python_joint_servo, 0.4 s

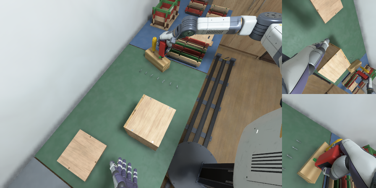R joints 48 72 -56 97 53 -55 42, 583 -448 163, 2 0 -100, 98 -19 2, 36, tips 16 23 124, 21 74 126, 4 73 125, -12 67 122, -28 69 109. L joints 27 81 -34 133 93 -44 130, 432 169 289, 19 -97 -15, -36 -21 91, 28, tips 55 -104 75, 26 -140 101, 5 -153 102, -18 -145 98, -40 -123 85. Torso joints 799. Base. Camera 376 175 773, 26 -40 -88, -87 -49 -3
right.servo_j([0.844, 1.248, -0.976, 1.687, 0.922, -0.951, 0.725])
right.gripper.move(0.036)
right.move_thumb(0.016, 0.023, 0.124)
right.move_index(0.021, 0.074, 0.126)
right.move_middle(0.004, 0.073, 0.125)
right.move_ring(-0.012, 0.067, 0.122)
right.move_little(-0.028, 0.069, 0.109)
left.servo_j([0.469, 1.409, -0.598, 2.323, 1.623, -0.765, 2.266])
left.gripper.move(0.028)
left.move_thumb(0.055, -0.104, 0.075)
left.move_index(0.026, -0.140, 0.101)
left.move_middle(0.005, -0.153, 0.102)
left.move_ring(-0.018, -0.145, 0.098)
left.move_little(-0.040, -0.123, 0.085)
torso.move(0.799)
base.move(0.000, 0.000, 0.000)

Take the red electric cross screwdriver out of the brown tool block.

right.servo_j([0.863, 1.256, -0.965, 1.700, 0.941, -0.979, 0.714])
right.gripper.move(0.021)
right.move_thumb(0.019, 0.061, 0.108)
right.move_index(0.021, 0.048, 0.117)
right.move_middle(0.005, 0.057, 0.120)
right.move_ring(-0.012, 0.065, 0.122)
right.move_little(-0.028, 0.067, 0.109)
left.servo_j([0.468, 1.411, -0.598, 2.324, 1.624, -0.762, 2.265])
left.move_index(0.027, -0.143, 0.097)
